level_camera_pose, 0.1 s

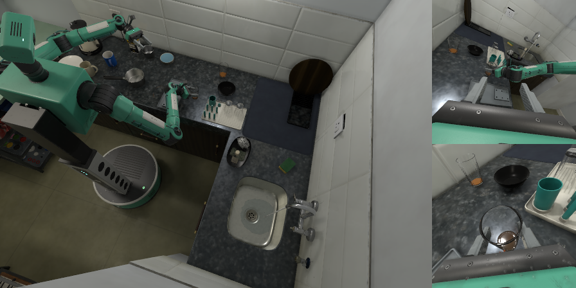R -105 1319 1037, 74 57 36, 44 0 -90, 59. L -416 1049 1196, 78 34 -52, -44 -30 -85, 68. Base. Camera 2223, 3 91 42, 100 -4 0
R474830509574557536544500410059 L396762549578534448456470415068 B500500500

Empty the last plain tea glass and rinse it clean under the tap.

R474822509574557537544500410049
